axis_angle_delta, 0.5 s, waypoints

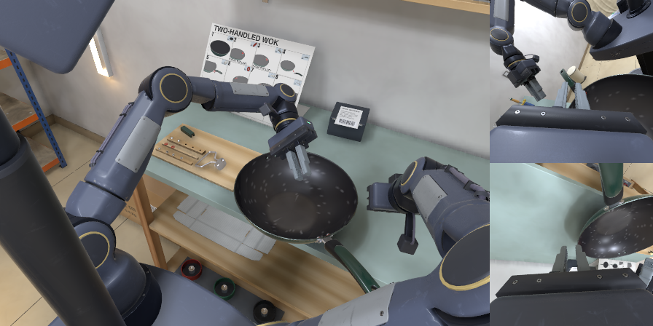R 475 -251 187, 49 22 -85, -42 91 0, 16. L 461 -66 207, -72 -64 -27, -29 62 -73, 14. Base. Camera -88 -247 746, 63 38 -67, 52 -85 0

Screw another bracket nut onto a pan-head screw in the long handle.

right position: 0.1 0.3 0.0; rotation: -0.90 0.28 -0.34 0.2
left position: 0.0 0.3 0.0; rotation: -0.79 0.50 0.35 0.2
base: 4.5 6.9 0.1
